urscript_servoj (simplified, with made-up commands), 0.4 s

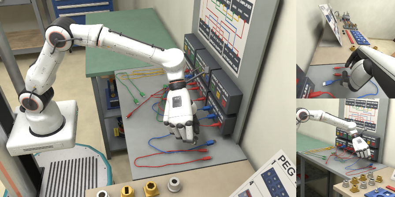R joints 17 27 82 -66 74 105, 687 -341 75, 36 -16 -92, -43 -90 -1, 5, tips 24 47 155, 25 86 157, 9 62 105, -14 57 94, -31 55 84. Torso joints 320. Base. Camera 428 -953 775, 11 78 -62, 99 -16 -3
servoj([0.2896, 0.4744, 1.4325, -1.1555, 1.2931, 1.8296])
rq_move(245)
set_thumb([0.024, 0.047, 0.155])
set_index([0.025, 0.086, 0.157])
set_middle([0.009, 0.062, 0.105])
set_ring([-0.014, 0.057, 0.094])
set_little([-0.031, 0.055, 0.084])
set_torso([0.320])
set_base([0.000, 0.000, 0.0000])

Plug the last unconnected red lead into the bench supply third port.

servoj([0.2931, 0.5032, 1.4598, -1.1680, 1.2598, 1.8871])
set_thumb([0.024, 0.048, 0.155])
set_middle([0.008, 0.062, 0.105])
set_little([-0.030, 0.056, 0.084])
set_base([0.000, 0.000, 0.0003])
